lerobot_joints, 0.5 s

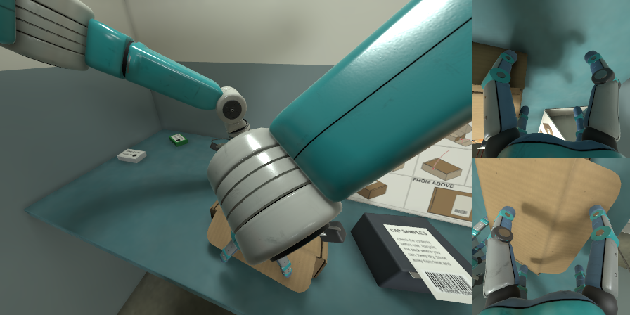R joints 96 0 -114 101 55 -62 -8, 327 53 863, 40 6 -91, -76 59 -29, 126, tips 0 -73 123, 75 0 122, 0 73 123, -73 0 123. L joints 69 34 -91 74 80 -44 -68, 536 119 835, 20 -26 -94, 58 81 -11, 124, tips 0 69 123, 70 0 123, 0 -68 124, -69 0 123. Torso joints 530. Base. Head 21 35. Camera 159 31 1142, 77 29 -57, 35 -94 0
{"right_j1.pos": 95.9, "right_j2.pos": -0.1, "right_j3.pos": -113.6, "right_j4.pos": 100.9, "right_j5.pos": 55.2, "right_j6.pos": -62.0, "right_j7.pos": -7.7, "right_grip.pos": 100, "right_thumb_x.pos": 0.0, "right_thumb_y.pos": -72.6, "right_thumb_z.pos": 123.1, "right_index_x.pos": 74.9, "right_index_y.pos": 0.0, "right_index_z.pos": 122.1, "right_middle_x.pos": 0.0, "right_middle_y.pos": 73.0, "right_middle_z.pos": 123.0, "right_ring_x.pos": -72.7, "right_ring_y.pos": 0.0, "right_ring_z.pos": 122.9, "left_j1.pos": 69.0, "left_j2.pos": 33.9, "left_j3.pos": -90.9, "left_j4.pos": 73.7, "left_j5.pos": 80.4, "left_j6.pos": -43.9, "left_j7.pos": -67.7, "left_grip.pos": 98, "left_thumb_x.pos": 0.0, "left_thumb_y.pos": 69.1, "left_thumb_z.pos": 123.2, "left_index_x.pos": 70.2, "left_index_y.pos": 0.0, "left_index_z.pos": 122.8, "left_middle_x.pos": 0.0, "left_middle_y.pos": -68.4, "left_middle_z.pos": 123.6, "left_ring_x.pos": -68.8, "left_ring_y.pos": 0.0, "left_ring_z.pos": 123.0, "t1.pos": 530.3, "forward.pos": 0.0, "left.pos": 0.0, "turn_left.pos": 0.0, "pan.pos": 20.7, "tilt.pos": 34.5}

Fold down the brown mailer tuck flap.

{"right_j1.pos": 99.1, "right_j2.pos": 3.8, "right_j3.pos": -109.1, "right_j4.pos": 105.4, "right_j5.pos": 62.3, "right_j6.pos": -61.7, "right_j7.pos": -11.3, "right_grip.pos": 100, "right_thumb_x.pos": 0.0, "right_thumb_y.pos": -72.5, "right_thumb_z.pos": 123.1, "right_index_x.pos": 71.9, "right_index_y.pos": 0.0, "right_index_z.pos": 123.5, "right_middle_x.pos": 0.0, "right_middle_y.pos": 72.4, "right_middle_z.pos": 122.8, "right_ring_x.pos": -72.8, "right_ring_y.pos": 0.0, "right_ring_z.pos": 122.7, "left_j1.pos": 68.9, "left_j2.pos": 33.9, "left_j3.pos": -90.9, "left_j4.pos": 73.8, "left_j5.pos": 80.2, "left_j6.pos": -43.7, "left_j7.pos": -67.6, "left_grip.pos": 100, "left_thumb_x.pos": 0.0, "left_thumb_y.pos": 69.3, "left_thumb_z.pos": 122.9, "left_index_x.pos": 68.3, "left_index_y.pos": 0.0, "left_index_z.pos": 123.1, "left_middle_x.pos": 0.0, "left_middle_y.pos": -70.2, "left_middle_z.pos": 122.6, "left_ring_x.pos": -69.0, "left_ring_y.pos": 0.0, "left_ring_z.pos": 123.8, "t1.pos": 530.3, "forward.pos": 0.0, "left.pos": 0.0, "turn_left.pos": 0.0, "pan.pos": 20.6, "tilt.pos": 34.6}
